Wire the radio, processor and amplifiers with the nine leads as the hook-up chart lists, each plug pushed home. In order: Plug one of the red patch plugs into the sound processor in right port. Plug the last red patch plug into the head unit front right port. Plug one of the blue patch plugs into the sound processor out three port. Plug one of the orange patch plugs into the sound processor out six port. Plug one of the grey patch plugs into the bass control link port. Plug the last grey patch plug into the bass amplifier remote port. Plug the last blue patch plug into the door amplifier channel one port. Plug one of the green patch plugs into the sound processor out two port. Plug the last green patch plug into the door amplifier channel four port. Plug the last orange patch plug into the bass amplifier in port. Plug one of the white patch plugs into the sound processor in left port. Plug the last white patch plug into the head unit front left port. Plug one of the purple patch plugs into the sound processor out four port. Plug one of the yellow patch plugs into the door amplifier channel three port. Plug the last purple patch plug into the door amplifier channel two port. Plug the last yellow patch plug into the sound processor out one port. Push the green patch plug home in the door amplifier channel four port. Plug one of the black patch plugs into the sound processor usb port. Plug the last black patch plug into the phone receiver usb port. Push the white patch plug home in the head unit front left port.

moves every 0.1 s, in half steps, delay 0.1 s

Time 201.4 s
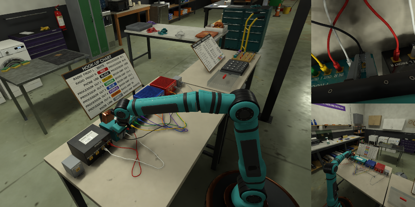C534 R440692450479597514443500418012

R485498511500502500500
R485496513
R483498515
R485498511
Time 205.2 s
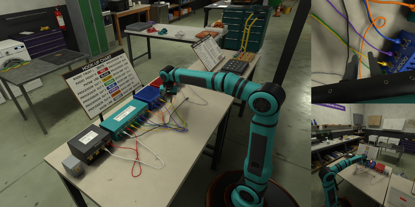C534 R516682523501599514402499518024

R612500605496548500497
R612500603498548500500
R610502601498546500500
R599518590498542500500
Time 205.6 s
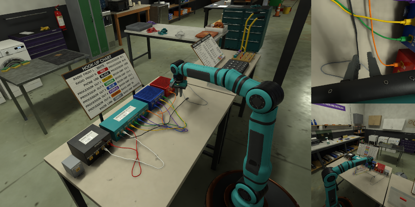C534 R535683542504599510411499546021

R582538577498534500500
R550550548500522500500
R524546522
R508532503
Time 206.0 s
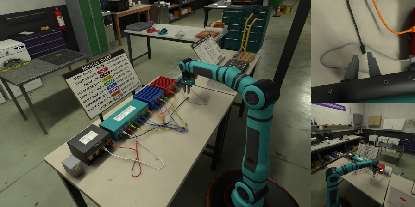C534 R550688556506600507423500564021

R502514498
hold
hold
hold
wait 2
